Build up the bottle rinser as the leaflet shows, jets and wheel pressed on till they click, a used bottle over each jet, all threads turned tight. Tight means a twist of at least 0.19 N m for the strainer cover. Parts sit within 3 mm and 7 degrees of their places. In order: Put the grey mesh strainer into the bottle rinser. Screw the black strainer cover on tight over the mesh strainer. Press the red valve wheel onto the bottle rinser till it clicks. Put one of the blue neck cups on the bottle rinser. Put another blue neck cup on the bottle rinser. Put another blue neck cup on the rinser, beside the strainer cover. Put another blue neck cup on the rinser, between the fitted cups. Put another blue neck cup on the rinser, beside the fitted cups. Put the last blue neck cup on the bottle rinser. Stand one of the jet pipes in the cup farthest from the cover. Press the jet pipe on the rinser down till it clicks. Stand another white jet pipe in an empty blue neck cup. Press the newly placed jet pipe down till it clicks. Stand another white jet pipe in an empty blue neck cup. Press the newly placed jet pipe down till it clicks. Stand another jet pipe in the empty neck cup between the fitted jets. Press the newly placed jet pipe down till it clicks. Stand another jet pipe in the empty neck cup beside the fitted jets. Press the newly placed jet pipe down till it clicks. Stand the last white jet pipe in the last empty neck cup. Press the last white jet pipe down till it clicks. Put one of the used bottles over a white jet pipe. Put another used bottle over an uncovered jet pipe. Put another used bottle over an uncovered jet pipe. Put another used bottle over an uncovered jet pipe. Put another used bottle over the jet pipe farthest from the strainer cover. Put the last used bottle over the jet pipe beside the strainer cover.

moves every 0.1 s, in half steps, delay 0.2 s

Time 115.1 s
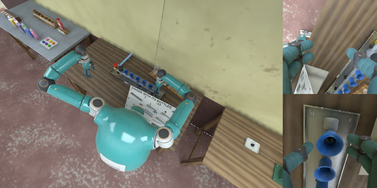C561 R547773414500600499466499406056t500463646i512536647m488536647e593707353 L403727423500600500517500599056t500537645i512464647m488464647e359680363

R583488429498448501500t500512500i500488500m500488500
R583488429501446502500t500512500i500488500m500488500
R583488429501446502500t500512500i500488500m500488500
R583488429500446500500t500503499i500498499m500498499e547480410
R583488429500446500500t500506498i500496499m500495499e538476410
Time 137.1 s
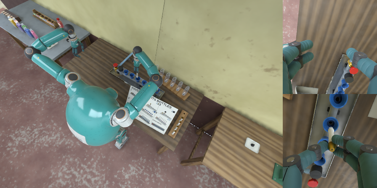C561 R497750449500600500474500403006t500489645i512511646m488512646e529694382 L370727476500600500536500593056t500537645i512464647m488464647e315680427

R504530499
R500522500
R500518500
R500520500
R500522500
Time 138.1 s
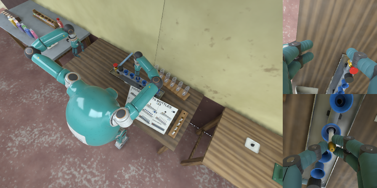C561 R498762449500600500474500403006t500489645i512511646m488512646e530700382 L370727476500600500536500593056t500537645i512464647m488464647e315680427

hold
R500502500t500501499i500499500m500499500
R500504500t500499500i500499500m500499500
R500506500t500498500i500502500m500502500
R500508500t500497500i500503500m500503500
R500508500t500496500i500505500m500505500
R500508500t500492500i500508500m500508500
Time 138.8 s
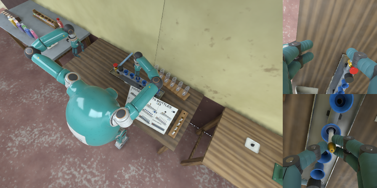C561 R498764449500600500474500403009t500487645i512512646m488513646e530701382 L370727476500600500536500593056t500537645i512464647m488464647e315680427

R499510498t500484500i500516500m500516500
R499514498t500478500i500522500m500522500
R500516500t500481500i500519500
R500516500t500489500
R502516499
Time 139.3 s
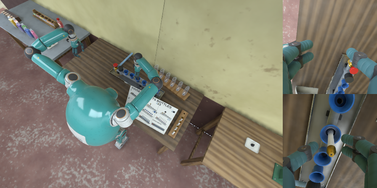C561 R498767448500600500474500403052t500465646i512533647m488534647e531703382 L370727476500600500536500593056t500537645i512464647m488464647e315680427

R500518497e502502499
R499518498
R500518500
R500520500
R499522498
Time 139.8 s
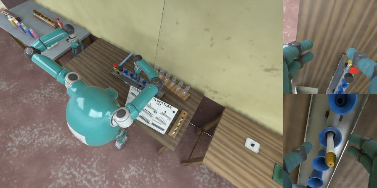C561 R498771448500600500474500403060t500461646i512538646m488538646e531704382 L370727476500600500536500593056t500537645i512464647m488464647e315680427

R499522498
R499524498
R500528500
R502534499
R500536497
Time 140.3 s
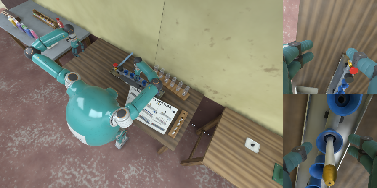C561 R498778448500600500474500403060t500461646i512538646m488538646e531708382 L370727476500600500536500593056t500537645i512464647m488464647e315680427

R500536497
R500532497
R500530497
R501530494
hold
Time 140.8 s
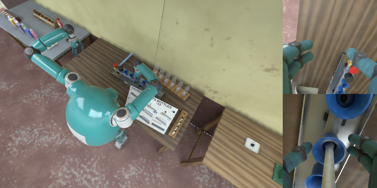C561 R498784448501600501474501403060t500461646i512538646m488538646e530711382 L369727476500600500536500593056t500537645i512464647m488464647e315680427

R502516496
R502502496
R502482499
R501462502
R500454503
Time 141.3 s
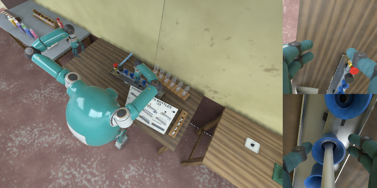C561 R498783448500600499474499403060t500461646i512538646m488538646e531711382 L370727476500600500536500593056t500537645i512464647m488464647e315681427

R498462501
R500482500
hold
hold
R500500500
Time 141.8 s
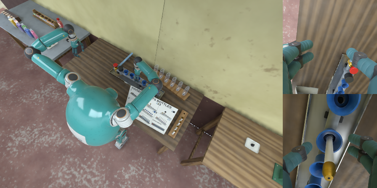C561 R498775448500600500474500403060t500461646i512538646m488538646e531707382 L370727476500600500536500593056t500537645i512464647m488464647e315680427

R500496500
R500482500
R500460500
R503434497
R513418494500496500500t500504500i500496500m500496500
R544432478500488500500t500512500i500488500m500488500
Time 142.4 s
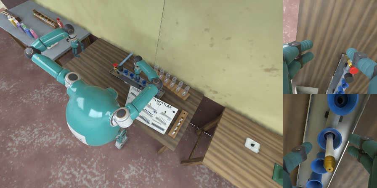C561 R498769448500600500474500403060t500461646i512538646m488538646e531702381 L370727476500600500536500593056t500537645i512464647m488464647e315680427

R574460461500480500500t500512500i500488500
R589480448498476501500t500512500i500488500m500488500
R590486443498474501500t500505500i500496500m500496500
R586488438500472500500t500505499i500497500m500497500
R582488433500474500500t500504500i500497500m500497500
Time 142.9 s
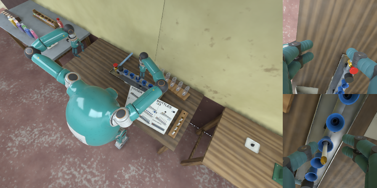C561 R514756439500600500489500401034t500474646i512526647m488526646e543697367 L370727476500600500536500593056t500537645i512464647m488464647e315680427

R581490429500474500500t500504500i500495500m500495500
R577490427500474500500t500503500i500495500e534488415
R575490424497474500500i500499500m500499500
R572490421497474500500t500506498i500496499m500497499
R570494418500474500500t500502500i500499500m500499500
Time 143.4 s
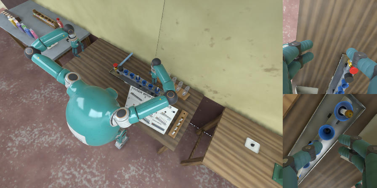C561 R536753420500600501514501401024t500479645i512521647m488521646e553694345 L370727476500600500536500593056t500537645i512464647m488464647e315680426

R567494417500474500500t500504499i500496499m500497499
R566494416500472500500t500497501i500500501m500499501
R564494414500472500500
R563496413499474498500
R562496414497474500500
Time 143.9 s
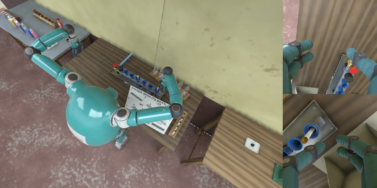C561 R554751398500600501538501408020t500482645i512518646m488519646e556693320 L370727476500600500536500593056t500537645i512464647m488464647e315680427

R562496414498474501500
R563496413500474500500
R563496413499474498500
R563494413499472498500
R564494414500472500500
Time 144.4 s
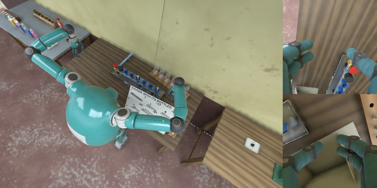C561 R571750374500600500559500419022t500480645i512519647m488519647e553691300 L370727476500600500536500593056t500537645i512464647m488464647e315680427

R564496414500474500500
R566498416500474500500
R567504420499474498500
R550534441497480500500
R531562465497488500500
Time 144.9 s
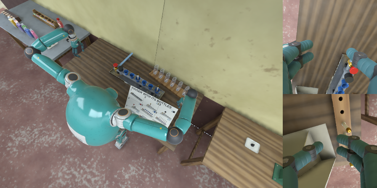C561 R588749352500600501577500436022t500480645i512519647m488519647e548688288 L370727476500600500536500593056t500537645i512464647m488464647e315680427

R516566485500494500500
R506550495
R499528498
hold
R498500501
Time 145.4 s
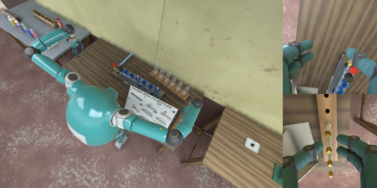C561 R594762345500600500582500442022t500480645i512519647m488519647e548690288 L370727476500600500536500593056t500537645i512464647m488464647e315680427

hold
hold
hold
R498512504
R496526508
R495538509
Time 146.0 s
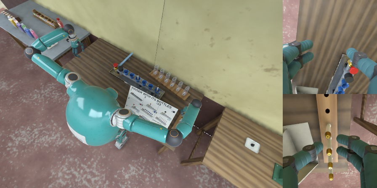C561 R594763345500600500582500442022t500480645i512519647m488519647e548690288 L370727476500600500536500593056t500537645i512464647m488464647e315680427

R495542507t500504500i500495500m500495500
R497540503t500505500i500494500m500494500
R500532500499498498500t500505500i500494499e505504509
R500518500t500505500i500494499m500494499e501498504
R500504500500500500500t500505500e501496504
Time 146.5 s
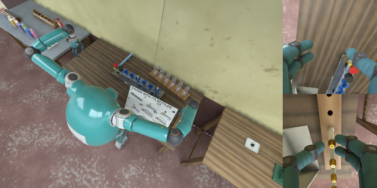C561 R593773346500600500582500443013t500484645i512514647m488514647e550693290 L370727476500600500536500593056t500537645i512464647m488464647e315680427

R500500500t500502499i500498499m500498499e500500500
Rt500501499m500498499
Rt500502499i500498500m500497499
hold
Rm500498500
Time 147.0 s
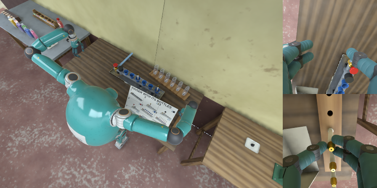C561 R593774347500600500582500443007t500487645i512511646m488511646e550693290 L370727476500600500536500593056t500537645i512464647m488464647e315681427

hold
R500496500
R500480500
R499458506500498500500
R493438523500492500500
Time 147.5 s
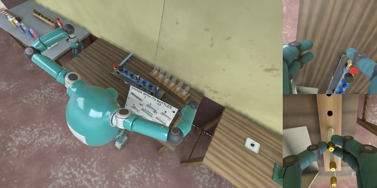C561 R593772347500600500582500443006t500487645i512510647m488511647e550692290 L370727476500600500536500593056t500537645i512464647m488464647e315680427

R487428547500486500500
R472442574500478500500
R459462590500472500500
R443478592498470501500
R432482588500470500500e516500551
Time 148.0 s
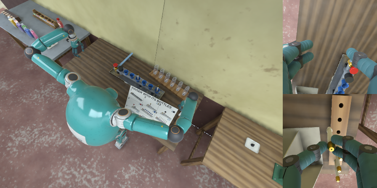C561 R587757361501600500590499456006t500487645i512510647m488511647e552692296 L370727476500600500536500593056t500537645i512464647m488464647e315680427

R423484580501468502500
R416484574501468502500
R412488569500468500500
R409486566500468500500
R411484565501468502500
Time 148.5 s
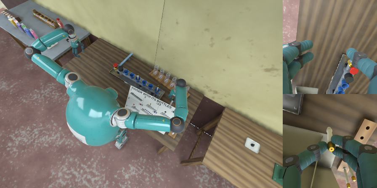C561 R567753382501600500599499484006t500487645i512510647m488511647e555692308 L370727476500600500536500593056t500537645i512464647m488464647e315680427

R411484565500470503500
R413484568498470501500e502496573
R416486571500468500500e497494582
R422486579501468502500
R430486585501468502500
